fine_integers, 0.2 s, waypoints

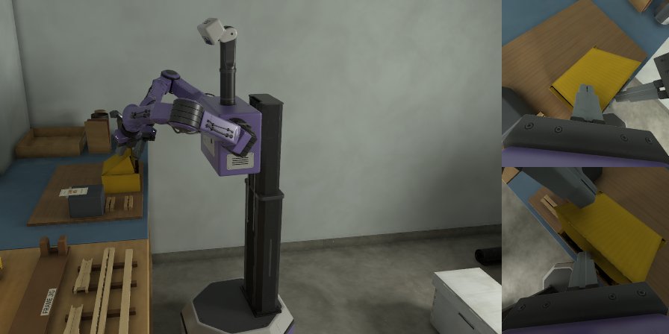R 407 -85 132, 34 45 -83, 77 -64 -3, 0. L 475 -28 171, 29 -54 -79, -86 -51 4, 0. Base. Camera 522 1765 741, -29 -89 -34, -95 30 2
40713,-8513,13207,-25096,-11571,-7478,0,47464,-2800,17109,23347,-13107,7787,0,0,0,0

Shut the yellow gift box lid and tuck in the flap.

40716,-8655,12598,-25111,-11584,-7476,0,47179,-3093,16867,23725,-13515,7589,500,-52,0,2
